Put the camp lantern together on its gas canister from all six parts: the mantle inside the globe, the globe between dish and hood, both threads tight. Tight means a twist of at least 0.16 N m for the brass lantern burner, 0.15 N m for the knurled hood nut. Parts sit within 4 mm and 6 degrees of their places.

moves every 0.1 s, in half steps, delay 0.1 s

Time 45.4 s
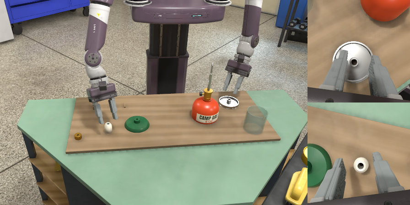C534 R463660456521591463413500450045e464550513 L590660508471587460418499557036e599542550

R500496503 L498506504
hold
hold
hold
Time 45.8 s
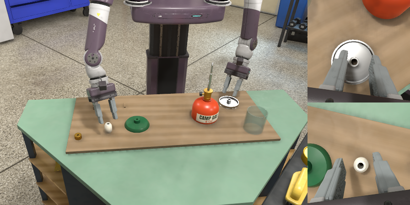C534 R463660456521591463413500450045e464550513 L589662508472587459418500557036e599546550

hold
hold
L501498502
hold
hold
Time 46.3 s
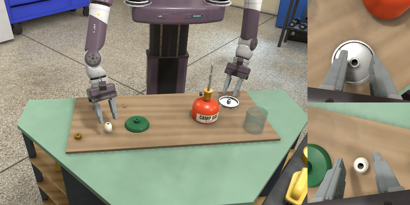C534 R463660456521591463413500450045e464550513 L590662508472587459418500557036e599546550

L500500500
L502504499e505502488
L503506500e508504485
L504508502e507506486
L504508499
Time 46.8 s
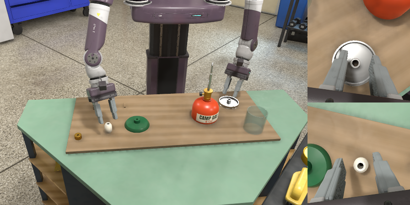C534 R463660456521591463413500450045e464550513 L590663508472587459418500557036e600546547

L503508500
L503506500
L501508502e505508488
L501508502e505508485
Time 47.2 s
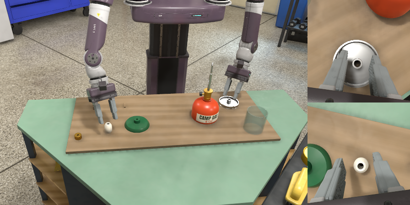C534 R463660456521591463413500450045e464550513 L590665507472587459418500557036e601548546

L500510503e504508489
L500508503e503508492
L500508503e503508492
L501508504
